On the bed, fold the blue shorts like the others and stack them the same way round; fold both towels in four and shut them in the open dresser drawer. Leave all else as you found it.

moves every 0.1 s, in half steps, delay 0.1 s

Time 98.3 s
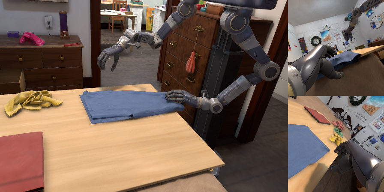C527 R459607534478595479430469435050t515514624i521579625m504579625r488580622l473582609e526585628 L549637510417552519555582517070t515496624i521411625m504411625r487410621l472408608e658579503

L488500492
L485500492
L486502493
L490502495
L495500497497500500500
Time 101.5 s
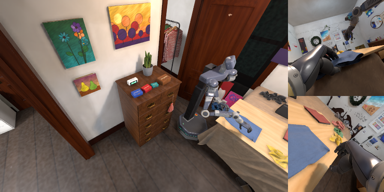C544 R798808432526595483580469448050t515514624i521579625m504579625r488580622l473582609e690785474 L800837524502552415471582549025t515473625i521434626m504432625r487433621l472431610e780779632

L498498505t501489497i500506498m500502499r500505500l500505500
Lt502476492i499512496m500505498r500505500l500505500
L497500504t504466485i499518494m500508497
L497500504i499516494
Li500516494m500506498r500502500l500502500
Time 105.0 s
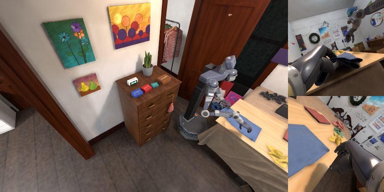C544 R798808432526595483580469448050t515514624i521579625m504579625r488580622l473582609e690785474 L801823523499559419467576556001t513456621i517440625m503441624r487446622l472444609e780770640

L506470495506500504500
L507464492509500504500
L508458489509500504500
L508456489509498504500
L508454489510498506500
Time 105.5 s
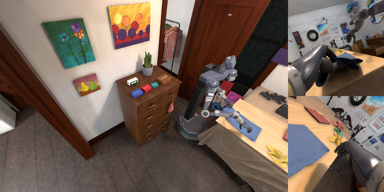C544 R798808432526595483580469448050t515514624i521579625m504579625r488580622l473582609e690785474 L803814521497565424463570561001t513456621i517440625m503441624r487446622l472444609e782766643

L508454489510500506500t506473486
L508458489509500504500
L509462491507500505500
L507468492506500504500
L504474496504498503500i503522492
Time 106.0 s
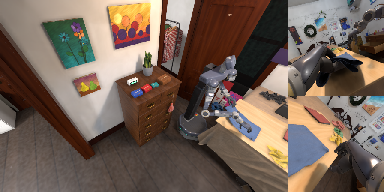C544 R798808432526595483580469448050t515514624i521579625m504579625r488580622l473582609e690785474 L805803518493571430460562567001t513456622i517440625m503441625r487446622l472444609e786764645

L502484499
L500494500500500500500l500501500
Lt503472485m501509496r500501500
hold
Lr500501500
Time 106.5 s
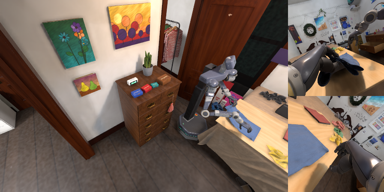C544 R798808432526595483580469448050t515514624i521579625m504579625r488580622l473582609e690785474 L806801517493571430459562567000t517456622i526442626m504441625r487447622l472445609e787764644

Ll500501500
Lm500510496 B495500500
B483500500
L496498506r500501500 B468501501
Li494521491 B455501501
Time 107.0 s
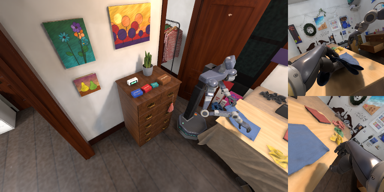C544 R795808437526595484580470448050t515514624i521579625m504579625r488580622l473582609e686785480 L803802522493572431459561568000t517456622i526442626m503442625r487447622l472446609e782763651

B446501501
B443501501
Lt503471484 B444502501
B450501500
B459501500
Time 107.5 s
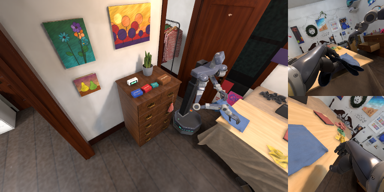C544 R778807464526595483580469448050t515514624i521579625m504579625r488580622l473582609e670785505 L785801549493571430459562567000t517457622i527443626m503442625r487448622l472446609e766764676

B472501501
B486500501
hold
hold
hold
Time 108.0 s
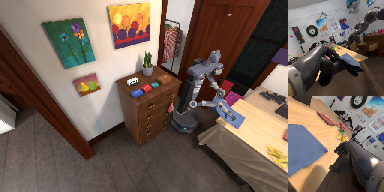C544 R774808470526595484580469449050t515514624i521579625m504579625r488580622l473582609e666785512 L782802555493571430459562567000t517457622i527443626m503442625r487448622l472446609e762764682

hold
hold
hold
hold
hold
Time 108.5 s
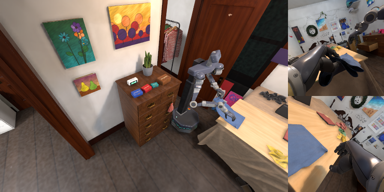C544 R774807470526595484580469449050t515514624i521579625m504579625r488580622l473582609e666785512 L781801555493571430459562567000t517457622i527443626m503442625r487448622l472446609e762764683

hold
hold
L496498509
L493500517500498500500
L491500522
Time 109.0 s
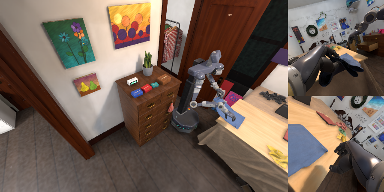C544 R774808470526595484580469449050t515514624i521579625m504579625r488580622l473582609e666785512 L781802557494571430458562567000t517457622i527443626m503442625r487448622l472446609e760762683

L490500525503500501500
L489502528
L489502530498502501500
L489504530487502502500
L490504530476502501500e489484505
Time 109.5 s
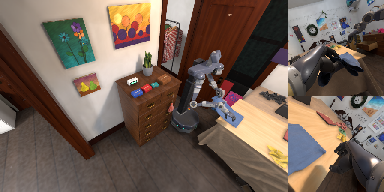C544 R774808470526595484580469449050t515514624i521579625m504579625r488580622l473582609e666785512 L778802564493569428458563565000t517457622i527443626m503442625r487448622l472446609e758754687

L493504526478504500500e486496498
L492502520485506501500e490500498
L495500512491504500500
L498500505
hold
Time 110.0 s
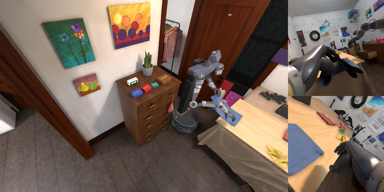C544 R774808470526595484580469449050t515514624i521579625m504579625r488580622l473582609e666785512 L777803568490560420460571558000t517456622i527443626m503442625r487448622l472446609e756753687

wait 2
L498498501
hold
L503492496500498500500
L507484487503494501500
L512480483507492501500
L512478480509496500500
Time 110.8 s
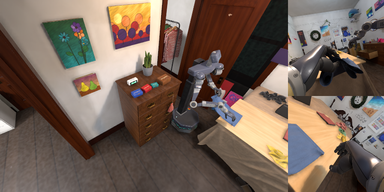C544 R774808470526595484580469449050t515514624i521579625m504579625r488580622l473582609e666785512 L778801566492560421458570558000t517456622i527443626m503442625r487448622l472446609e755754686

L516476478509498500500
L518476478509498500500
L517476476509496500500
L516476474509496500500
L520478472509496500500
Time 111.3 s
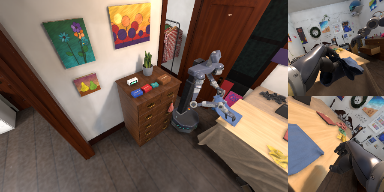C544 R774808470526595484580469449050t515514624i521579625m504579625r488580622l473582609e666785512 L783796560494567426456564563000t517456622i527443626m503442625r487448622l472446609e758757686

L521480471508496498500
L520482469508494498500
L522482469506494499500l500501500
L523482466504494500500
L524484463504492500500
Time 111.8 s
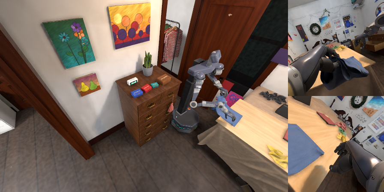C544 R774808470526595484580469449050t515514624i521579625m504579625r488580622l473582609e666785512 L790791550498573432453559566000t517457622i527443626m503442625r487448622l472446609e766772678

L526484462504490500500
L528484461506490499500
L529486460509492500500
L530486458513494500500
L530488458514496502500
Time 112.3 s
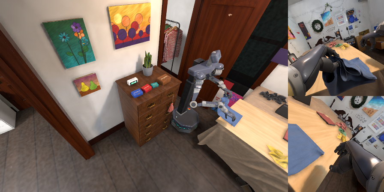C544 R774808470526595484580469449050t515514624i521579625m504579625r488580622l473582609e666785512 L798787539502578438448554566000t517457622i527443626m503442625r487448622l472447609e772790659

L530488458513500504500
L532492457512502505500m501510496r500501500
L530494458510504506500
L530500458511504508500
L530504458512504510500t503470484
